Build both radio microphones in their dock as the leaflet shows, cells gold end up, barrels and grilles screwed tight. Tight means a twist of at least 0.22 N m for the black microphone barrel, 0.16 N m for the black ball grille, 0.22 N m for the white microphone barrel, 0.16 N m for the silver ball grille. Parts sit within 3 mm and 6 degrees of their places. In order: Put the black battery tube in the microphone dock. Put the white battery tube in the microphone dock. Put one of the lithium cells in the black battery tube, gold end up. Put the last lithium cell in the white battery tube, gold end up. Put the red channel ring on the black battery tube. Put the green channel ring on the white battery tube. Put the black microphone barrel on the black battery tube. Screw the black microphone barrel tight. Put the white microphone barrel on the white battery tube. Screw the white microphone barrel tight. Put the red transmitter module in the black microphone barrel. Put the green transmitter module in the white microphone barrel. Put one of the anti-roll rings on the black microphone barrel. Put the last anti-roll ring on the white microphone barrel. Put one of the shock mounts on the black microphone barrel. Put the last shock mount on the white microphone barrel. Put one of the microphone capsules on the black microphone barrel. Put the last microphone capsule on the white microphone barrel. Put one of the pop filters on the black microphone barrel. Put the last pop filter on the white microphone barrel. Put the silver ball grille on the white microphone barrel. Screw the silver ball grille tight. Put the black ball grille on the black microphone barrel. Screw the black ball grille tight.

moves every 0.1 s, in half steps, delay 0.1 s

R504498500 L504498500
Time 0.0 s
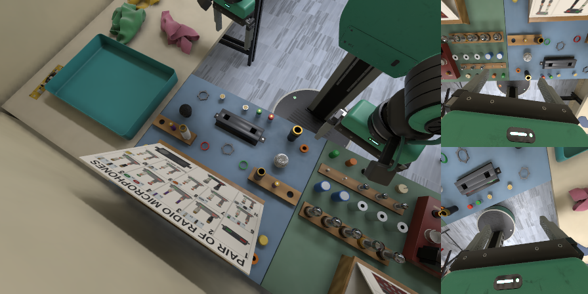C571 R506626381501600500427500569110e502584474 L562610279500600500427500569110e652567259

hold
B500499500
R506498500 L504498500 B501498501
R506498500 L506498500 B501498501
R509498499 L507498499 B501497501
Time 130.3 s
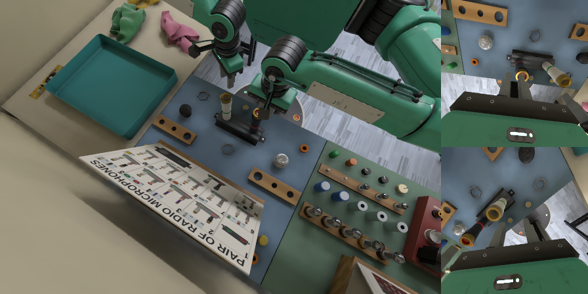C571 R505643354500600500452500587040e428562394 L531641317500600500416500554000e617587275

R572508485500480500500e547500429 L554536429e583530504
R570516484500480500500e547506431 L553542431
R567526485500480500500e550512432 L550542434
R560538486501480498500e546522437 L540540447
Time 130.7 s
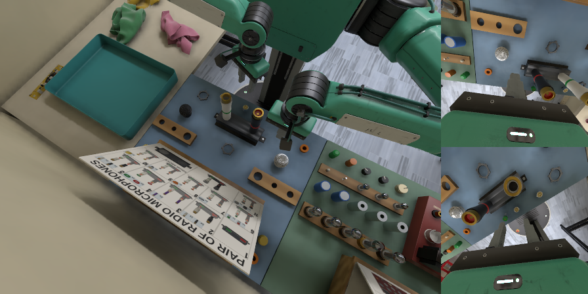C571 R521646350499600500439500579040e439563378 L543650302500600500416500554000e634594277

R552546489498478499500 L529532462
R540556493498478499500 L516522478
R530564495500480500500 L506514492
R520568498500480500500 L501506498
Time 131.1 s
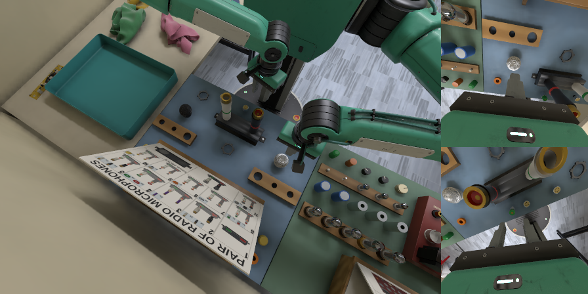C571 R531657347500600500427500568040e448570367 L548656294500600500416500554000e640597278

R511570500498480499500 L499502502
R504560502498482499500e509536480
R501548503498486499500e506528485
R501534503500490500500e505522489 L501498503
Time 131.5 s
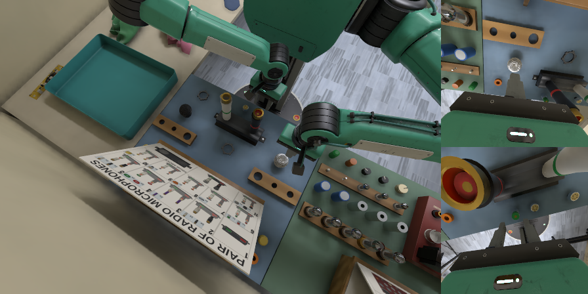C571 R533671347500600500418500558040e451578361 L548657294500600500416500554000e640597278

R499522502500494500500
R499512502
R498504504500498500500 L498498504
R498500504
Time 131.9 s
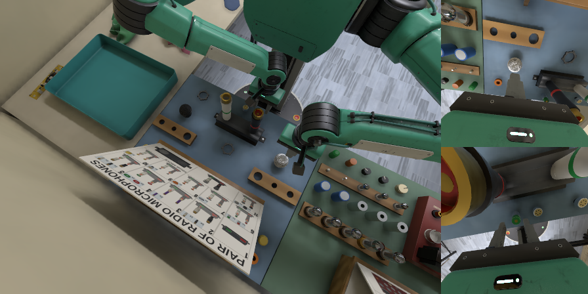C571 R534676347500600500416500554040e451580360 L549657294500600500416500554000e640597278

hold
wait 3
L497498503
R498500504
hold
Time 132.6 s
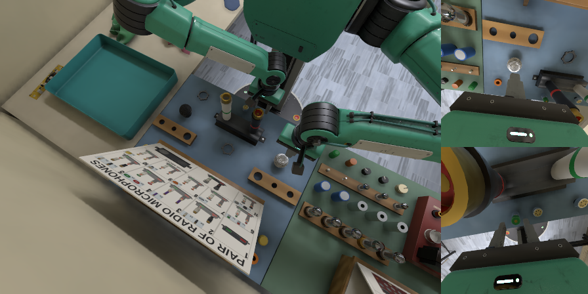C571 R533676347500600500416500554040e451580360 L548658294500600500416500554000e640597278

hold
hold
R498510504
R498522504
R498524504
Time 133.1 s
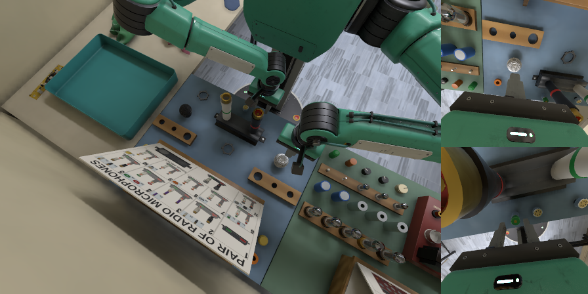C571 R533678347500600500416500554040e451582360 L548657294500600500416500554000e640597278

R498518504
R498512504
R498506504
hold
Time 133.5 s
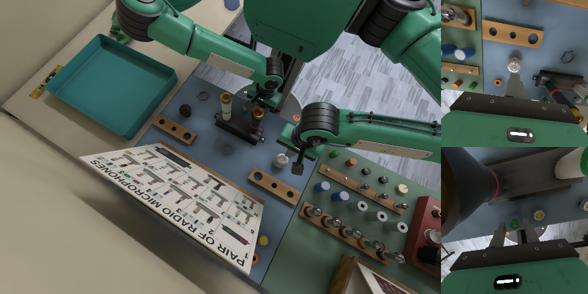C571 R533681347500600500416500554040e451584359 L548658294500600500416500554000e640597278

hold
R501500503500500500460
hold
hold
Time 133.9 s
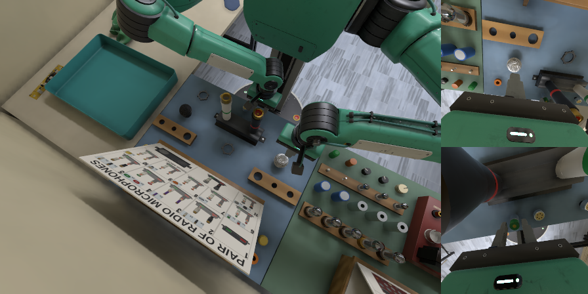C571 R533682348500600500416500554021e451584359 L548657294500600500416500554000e640597278

R499498502
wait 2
R499484502
R499464502
R500442504
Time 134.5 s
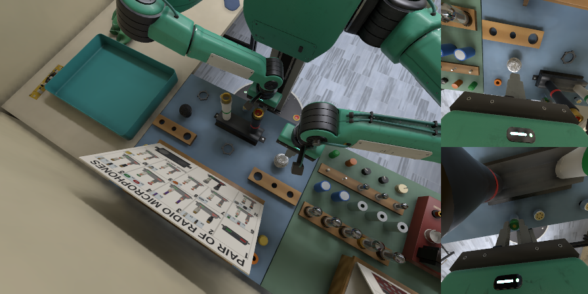C571 R533680347500600500416500554020e451582360 L548658294500600500416500554000e640597278

R500426504
R498412504e486446529
R495404502e483444534
R489402500e477448540
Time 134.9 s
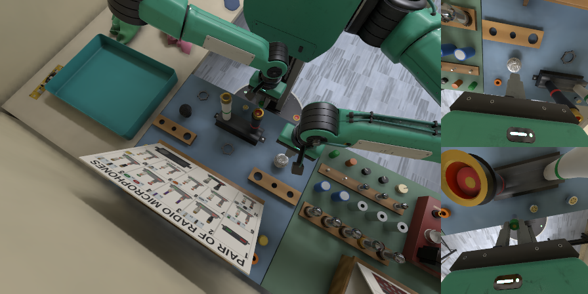C571 R533663348500600500416500554020e448571366 L548657294500600500416500554000e640597278

R479404498e472456545
R463410495e462464554
R449418492e454474559
R431434488e446490562
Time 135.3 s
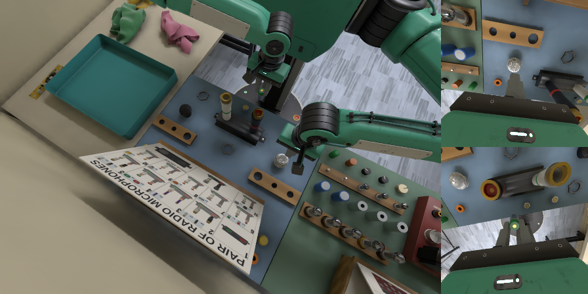C571 R527643346500600500416500554020e441562377 L548658294500600500416500554000e640597278

R417450485e442500565
R409464483e443510563
R409476483e449514559
R427488487
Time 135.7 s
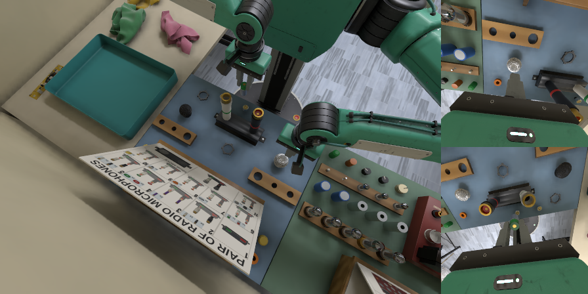C571 R509633342500600500416500554020e429564391 L548657294500600500416500554000e640597278

R449496492
R472502495 L501496503
R486506498
L501498503
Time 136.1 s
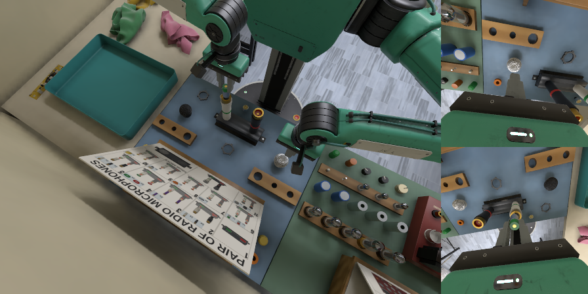C571 R499633340500600500416500554020e425566395 L548657294500600500416500554000e640597278

R499502502
hold
hold
hold
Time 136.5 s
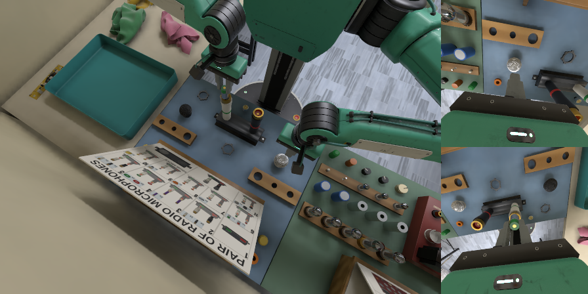C571 R499634340500600500416500554020e425566395 L548657294500600500416500554000e640597278

R503504508
R507508514
R507510514
R504508510
R501508507
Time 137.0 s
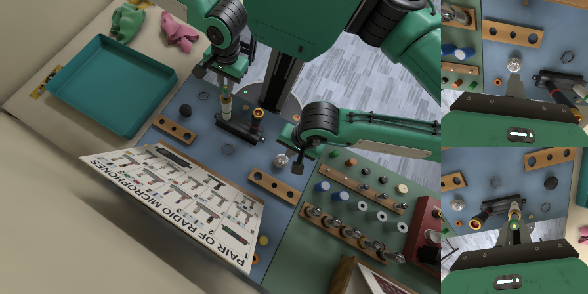C571 R500636342500600500416500554020e425567395 L548657294500600500416500554000e640597278

R500506504
R501506503
R501508503
R501508503
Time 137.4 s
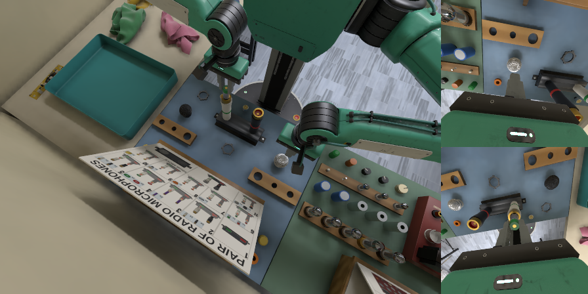C571 R500637342500600500416500554020e425568394 L548657294500600500416500554000e640597278

R499506502
hold
hold
hold
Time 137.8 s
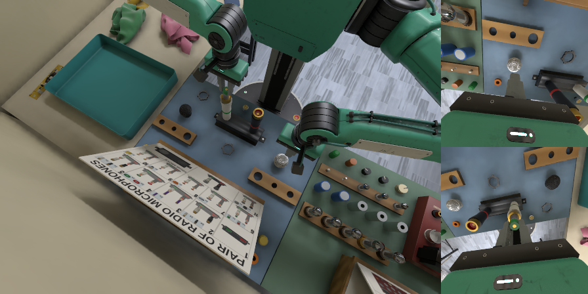C571 R500639342500600500416500554020e425568394 L548657294500600500416500554000e640597278

R501504503
R501512503
R501520503
R501524503e498508495
R499524502e500508494 L494502504500496500500
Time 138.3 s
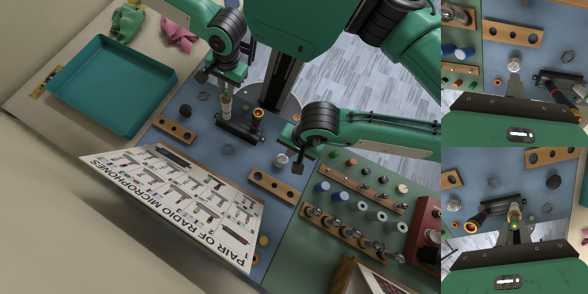C571 R500642342500600500416500554020e425570393 L548657294500600500416500554000e640597278

R499520502 L486506507500492500500
R501514503 L476510510498488499500
R501508503500500500517 L469512513498482499500
L463516517500478500500
